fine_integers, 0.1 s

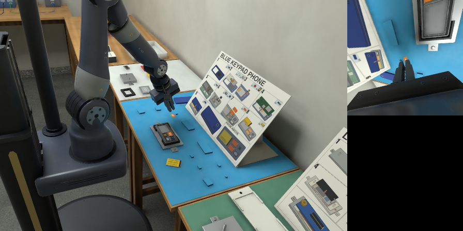R 402 103 859, 37 11 -92, -92 -12 -39, 5. Base. Camera -4 -788 1460, 36 76 -55, 92 -39 7
40169,10324,85854,-21049,18287,-3034,537,0,0,0

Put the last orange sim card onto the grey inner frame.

40388,10583,85563,-20937,18191,-3051,768,5,-23,2
